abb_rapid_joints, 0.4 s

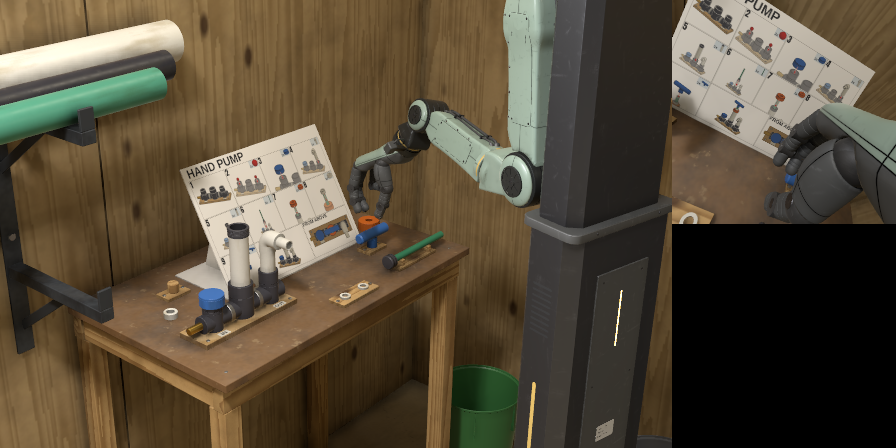R joints 7 -12 112 16 -66 -15, 487 27 938, -2 11 -99, 99 14 -1, 33, tips 19 30 149, 30 82 150, 8 82 150, -13 49 80. Torso joints 835. Base. Camera -1163 1301 1801, 75 -53 -40, -58 -81 0
MoveAbsJ [7.0,-12.0,111.8,15.6,-65.9,-14.9], vmax, fine, tool0;
g_MoveTo 32.7;
Set_thumb [19.4,30.2,148.6];
Set_index [30.4,82.0,150.2];
Set_middle [8.1,81.9,149.6];
Set_ring [-13.3,48.6,80.1];
Set_torso [835.2];
Set_base [0.0,0.0,0.0];

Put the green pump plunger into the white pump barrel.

MoveAbsJ [22.3,-12.1,102.2,28.7,-59.4,-41.8], vmax, fine, tool0;
Set_thumb [19.2,30.1,148.6];
Set_middle [8.1,82.0,149.7];
Set_ring [-13.3,48.6,80.4];
